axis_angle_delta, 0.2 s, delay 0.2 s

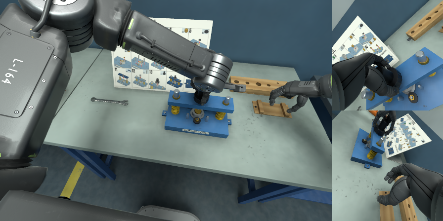R 512 -317 133, 0 0 -100, 54 84 0, 40, tips 12 13 105, 20 65 105, 5 66 105, -8 34 56, -18 33 50. L 509 -53 142, 0 0 -100, -100 -6 0, 50, tips 13 -7 104, 20 -71 105, 5 -70 105, -9 -34 56, -18 -32 50. Base. Head 9 53. Camera 127 10 547, 59 10 -80, 16 -99 0

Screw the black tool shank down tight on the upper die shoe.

right position: 0.0 0.0 0.0; gripper: 4.1; thumb: 0.0 0.0 0.0; index: 0.0 0.0 0.0; middle: 0.0 0.0 0.0; ring: 0.0 0.0 0.0; little: -0.1 0.0 -0.1
left position: 0.0 0.0 0.0; rotation: 0.02 0.02 -1.00 5.2; gripper: 3.1; thumb: 0.1 -2.0 -0.3; index: -0.1 1.1 -0.1; middle: 0.0 1.0 -0.2; ring: 0.0 0.0 -0.3; little: 0.1 -0.1 -0.3
base: 0.0 0.0 0.0
